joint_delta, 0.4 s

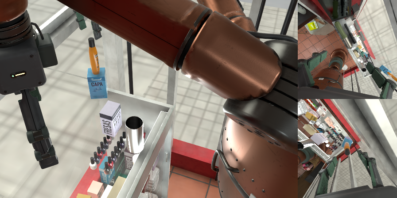R joints 28 120 -31 91 116 -92 -26, 353 -718 1190, -10 -4 -99, 34 -94 0, 80. L joints 137 13 -98 37 140 -105 53, 580 -105 1391, 0 0 -100, 0 -100 0, 138. Torso joints 451. Camera 553 279 1784, -29 -67 -69, -92 40 0

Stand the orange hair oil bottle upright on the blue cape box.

R516483563458482412500500 L500500500499500500500500
